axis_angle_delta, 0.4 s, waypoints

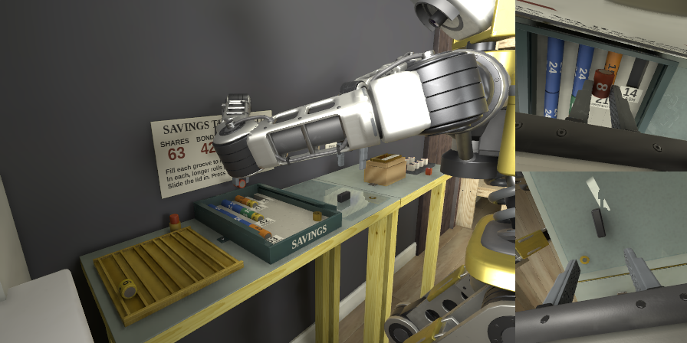R 336 -126 914, 0 0 -100, 100 -10 0, 61. L 540 144 898, 8 -1 -100, -12 -99 0, 24. Base. Camera -47 671 1125, 68 -69 -25, -72 -69 -5

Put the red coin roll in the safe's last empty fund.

right position: 0.0 0.0 0.0
left position: 0.7 -6.6 -2.3; rotation: -0.56 -0.79 -0.26 0.2; gripper: 0.0
base: 0.0 0.0 0.0
